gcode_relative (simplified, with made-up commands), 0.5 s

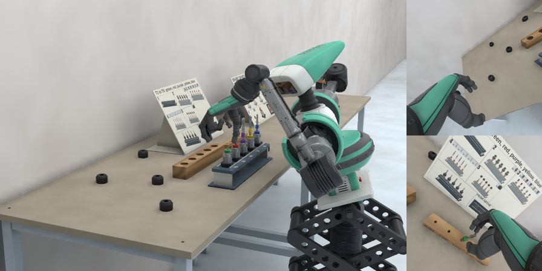R 457 -484 887, 0 0 -100, 98 -18 0, 28, tips 14 25 124, 24 68 125, 7 68 125, -10 40 66, -21 39 60. L 362 425 1059, 0 -1 -100, -100 9 0, 60, tips 15 -9 124, 24 -84 125, 7 -84 125, -10 -41 66, -22 -39 60. Base. Camera 87 2038 1473, 19 -95 -24, -98 -20 0

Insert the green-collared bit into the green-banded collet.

T1 G91 G1 X-1.9 Y2.9 Z-25.1 A0.0 B0.0 C0.0 S18.4
T1 M100 (thumb) 0.9 4.0 1.0
T1 M100 (index) 0.2 -6.7 0.0
T1 M100 (middle) 0.0 -5.1 0.0
